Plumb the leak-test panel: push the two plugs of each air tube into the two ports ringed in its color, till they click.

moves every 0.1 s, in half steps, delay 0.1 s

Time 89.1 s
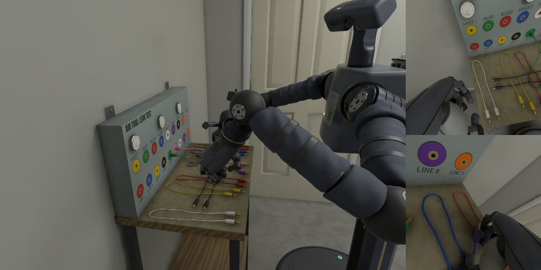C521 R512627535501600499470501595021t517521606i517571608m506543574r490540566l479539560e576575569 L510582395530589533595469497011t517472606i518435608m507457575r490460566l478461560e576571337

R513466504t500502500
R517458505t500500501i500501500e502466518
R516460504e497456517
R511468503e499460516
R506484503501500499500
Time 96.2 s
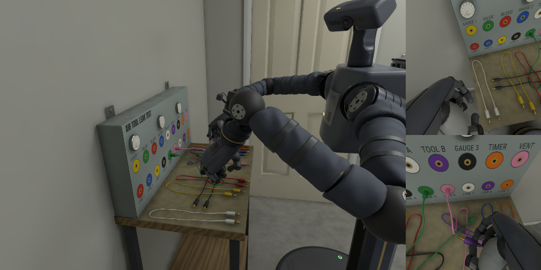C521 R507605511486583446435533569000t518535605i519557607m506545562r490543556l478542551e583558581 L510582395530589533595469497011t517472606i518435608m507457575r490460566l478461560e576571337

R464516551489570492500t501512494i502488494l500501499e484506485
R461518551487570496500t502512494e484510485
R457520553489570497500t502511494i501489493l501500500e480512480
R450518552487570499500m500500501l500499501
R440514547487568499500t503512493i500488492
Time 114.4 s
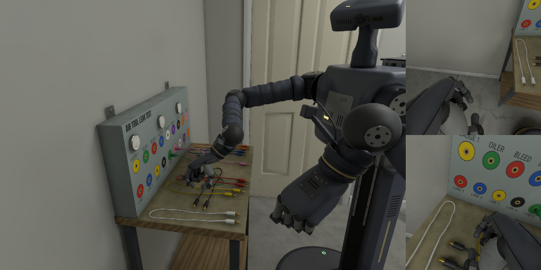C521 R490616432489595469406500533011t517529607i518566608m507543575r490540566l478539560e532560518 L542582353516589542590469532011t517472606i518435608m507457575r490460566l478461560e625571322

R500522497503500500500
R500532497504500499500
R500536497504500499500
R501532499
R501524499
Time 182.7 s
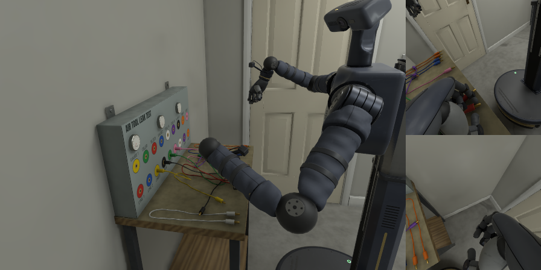C521 R564579576486585450460542582011t517528606i517566608m506543574r490540566l478539560e653560599 L527623446526596486450501413011t518472606i520434625m507457575r490460566l478461560e549597375

L479500496496526496500e459470519
L477502495494524494500i501500500e462470522
L476502496494524494500i501500499e465474524
L477502497496522496500e468476524
L487500499497514497500i500501498e480484514
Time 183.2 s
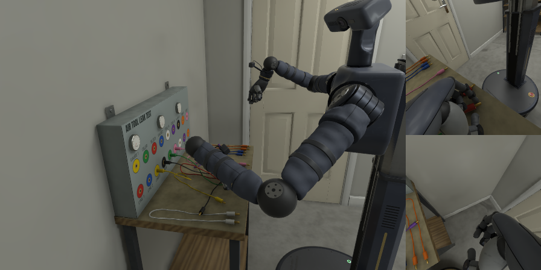C521 R564579576486585450460542582011t517528606i517566608m506543574r490540566l478539560e653560599 L521624444526593476432500427012t517472606i522433625m507457575r490460566l478461560e539590381

Li499501499
Li499500500
hold
Li500500501
Li500500501
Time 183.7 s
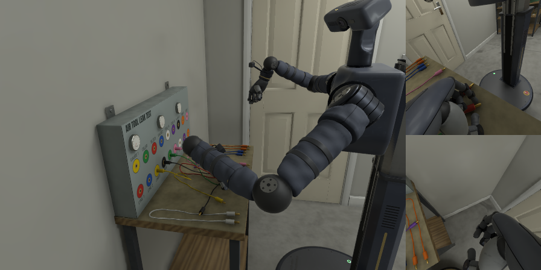C521 R564579576486585450460542582011t517528606i517566608m506543574r490540566l478539560e653560599 L521623444526593475430500428012t518472606i521433625m507457575r490460566l478461560e538589382

hold
L500498500i496486496
L500490500i495489482
L501480504i496492483e491482494
L504474510i499501488e486472495
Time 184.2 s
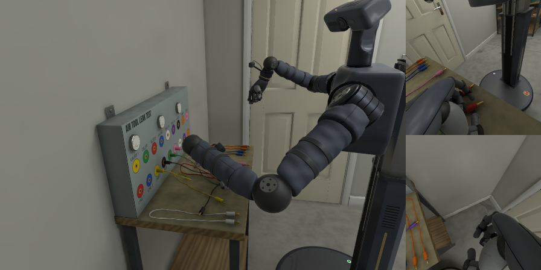C521 R564579576486585450460542582011t517528606i517566608m506543574r490540566l478539560e653560599 L521621444526593475430500428017t517472606i517424611m507457575r490460566l478461560e537587381

L507472515i501507497e486474497
L507478518i501511499e487480502
L506486517t500496498i500503498m499500499r500500499l500500499e490488504
L503492508t500501500i500498500l501500500
Lt500500499i501504499
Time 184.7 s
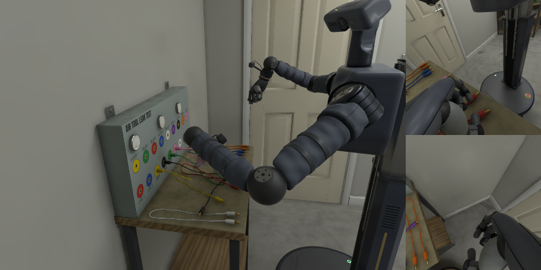C521 R564579576486585450460542582011t517528606i517566608m506543574r490540566l478539560e653560599 L522616448526593475430500428012t517470605i517430607m506457574r490460566l479461559e534583382

Lt501491496i503517494m500500497r500500498l500500498
Lt500504500i500501500m500500499r500500499l500500499
L501502501501502501500t500502502i499498502m500500501r500500501l500500501
L500502500504506504500
L501504499509512508500e497486492
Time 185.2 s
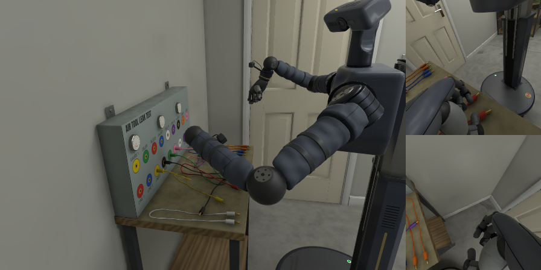C521 R564579576486585450460542582011t517528606i517566608m506543574r490540566l478539560e653560599 L522617448524594476429500430011t518471606i518434608m506457574r490460566l479461559e534583382

L500508497511518511500
L499516496514522511500i500501500e500492492
L500532497511516508500
L499540499506510506500
L500538500
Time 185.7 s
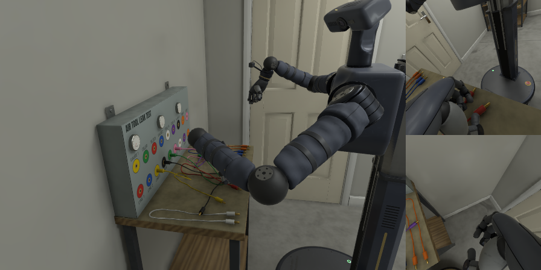C521 R564579576486585450460542582011t517528606i517566608m506543574r490540566l478539560e653560599 L522623448513597482419500441011t518471607i517434608m506457574r490460566l479461560e535582380

L500530500
L500522500
L500514500
L500508500
Lt499500500
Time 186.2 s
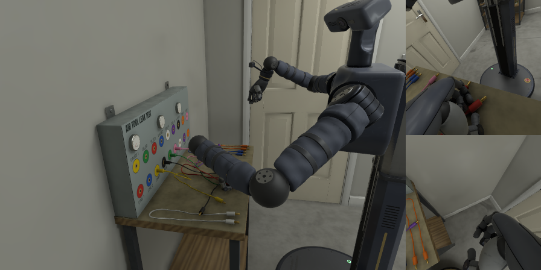C521 R565579576486585450460542582011t517528606i517566608m506543574r490540566l478539560e653560599 L522628448513598482419500442011t518472606i518435608m506457574r490460566l479461560e535583380

hold
hold
Lt499495500i500505500
hold
hold
Li501505501
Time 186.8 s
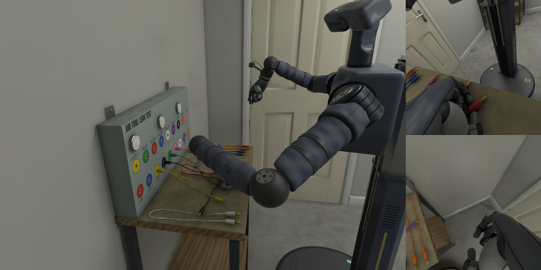C521 R565579576486585450460542582011t517528606i517566608m506543574r490540566l478539560e653560599 L522628448513598482419500442005t518468606i518438607m506457574r490460566l479461560e535584380

hold
Lt500498501i500505501
L500506497t501496498i501505497m500500499r500500499l500500499
L500506497500500500500t502486492i503513491m500500497r500500497l500500497
Lt503478485i505520484l501500497
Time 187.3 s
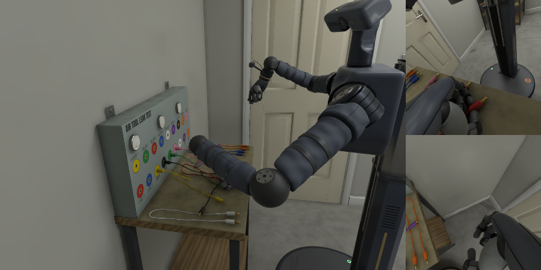C521 R565579576486585450460542582011t517528606i517566608m506543574r490540566l478539560e653560599 L522628448513598482419500442001t518466605i519442607m506457573r490460565l479461559e535584380

Lt503478487m500500497r500500497
L499496499500496500500t503478487i505521486m500500497r500500497l501499497
L499480499497486503500i505521487m500500497
L496462496493474504500t503481490i504520489m500500497r500500497
L489450492489456506500t503485493i504516491m500500497r500500497l500500498
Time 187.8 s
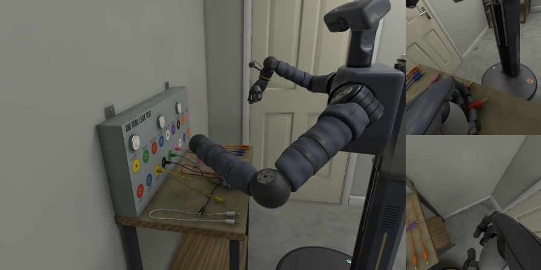C521 R564579576486585450460542582011t517528606i517566608m506543574r490540566l478539560e653560599 L521624448513597481425497434000t517464604i518442607m506457568r490460561l479460555e536582378

L479448488485442507500t502489495i502513493m500500497l500500498
L473452485483434506500t502492496i502511494m500500497r500499497l500500498
L470462482483432503500m501500497r500499497l500499498
L469470481482434502500t503491496i497511493m500499498
L467474479482434499500
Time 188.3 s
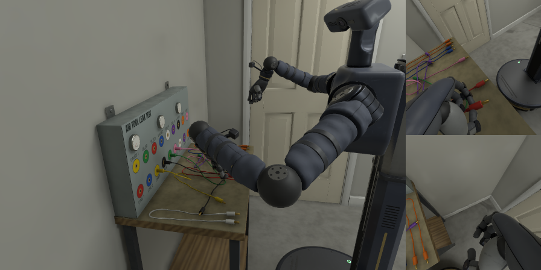C521 R564579576486585450460542582011t517528606i517566608m506543574r490540566l478539560e653560599 L514613443522595476476481405000t517465605i518442608m507457564r490459557l479459552e538574368

L464478479482432499500i502511494m500498499r499498499l500499499
L464480479482432496500e505472480
L464482479483434492500
L464486476484434490500
L464488476486432489500
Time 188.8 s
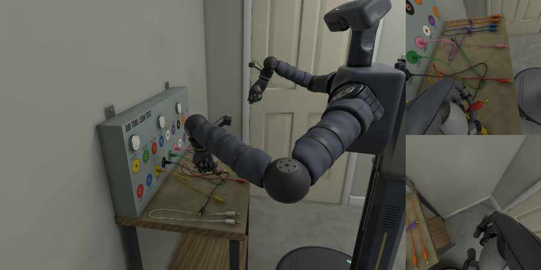C521 R564579576486585450460542582011t517528606i517566608m506543574r490540566l478539560e653560599 L505607437542589481534465413002t517465605i518442608m507455563r490458556l478458551e540568363

L464490479487432487500
L466492478489434486500
L466494478489434486500
L466496478491432483500
L466500478494432483500
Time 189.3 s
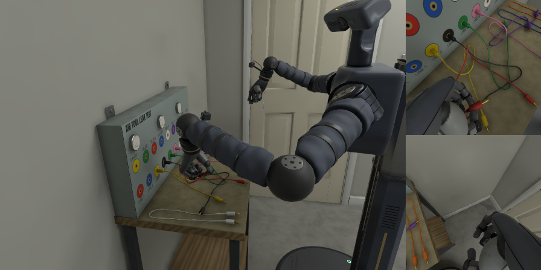C521 R564579576486585450460542582011t517528606i517566608m506543574r490540566l478539560e653560599 L496605432559581505573450453002t517465605i518442608m507455563r490458556l478458551e541566361

L466502478497434483500
L466504478497434483500
L466506478500432483500
L467508479503432483500
L467510479505434483500
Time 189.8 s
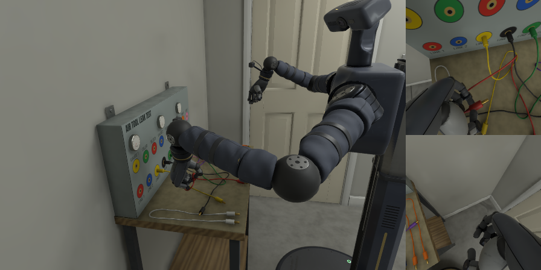C521 R564579576486585450460542582011t517528606i517566608m506543574r490540566l478539560e653560599 L487606428557571543577436503002t517465605i518442608m507455563r490458556l478458551e543565359

L467510479507434484500e511492486
L467512479507432484500e513490484
L466512481510432484500
L464512482513432487500
L460512484513432490500
